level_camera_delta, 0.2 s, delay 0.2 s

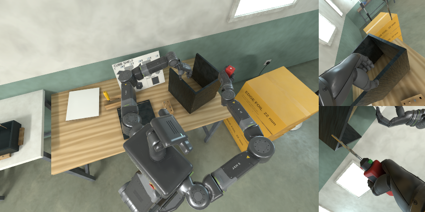R 432 783 708, 73 -3 68, -67 9 73, 0, tips 18 39 119, 21 52 122, 5 43 119, -12 47 120, -28 60 110. L 168 940 799, 0 100 -1, -95 -1 -32, 40, tips 15 -19 125, 21 -74 126, 4 -74 125, -12 -75 121, -27 -77 109. Base. Camera 2033, -1 86 51, 100 2 0

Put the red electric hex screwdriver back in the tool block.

R501499499500500500500t500527486i499478489m500500499r500501501l501495499 L500500500500500500499t500500500i500500500m500500500r500500500l500500500 B500501508
